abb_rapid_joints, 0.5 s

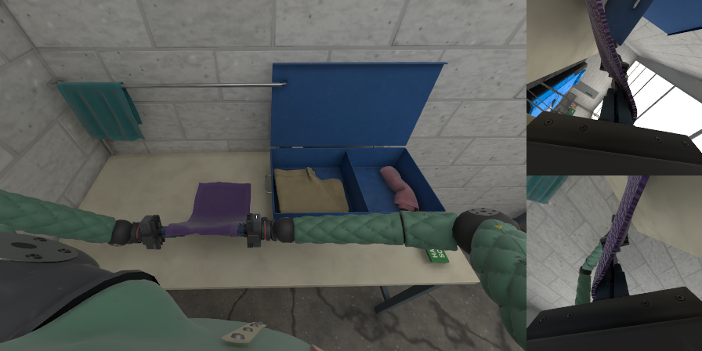R joints 61 18 -115 101 23 27 -38, 421 274 163, -36 93 0, -39 -15 -91, 3. L joints 26 87 -92 112 23 58 -53, 367 414 161, 36 -93 0, 38 15 91, 3. Torso joints 923. Base. Head 20 49. Camera 134 34 859, 61 22 -76, 34 -94 0
T_ROB_R: MoveAbsJ [61.0,17.5,-114.7,101.3,22.6,27.1,-38.2], vmax, fine, tool0;
T_ROB_R: g_MoveTo 3.2;
T_ROB_L: MoveAbsJ [25.8,87.1,-92.0,112.0,23.0,58.4,-53.3], vmax, fine, tool0;
T_ROB_L: g_MoveTo 3.3;
Set_torso [922.9];
Set_base [0.0,0.0,0.0];
Set_head [20.1,48.8];

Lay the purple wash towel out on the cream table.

T_ROB_R: MoveAbsJ [56.7,18.3,-113.2,99.6,15.1,26.7,-52.7], vmax, fine, tool0;
T_ROB_R: g_MoveTo 4.0;
T_ROB_L: MoveAbsJ [29.3,84.6,-98.8,109.7,23.9,58.6,-75.1], vmax, fine, tool0;
T_ROB_L: g_MoveTo 4.1;
Set_torso [923.7];
Set_base [0.0,0.1,0.0];
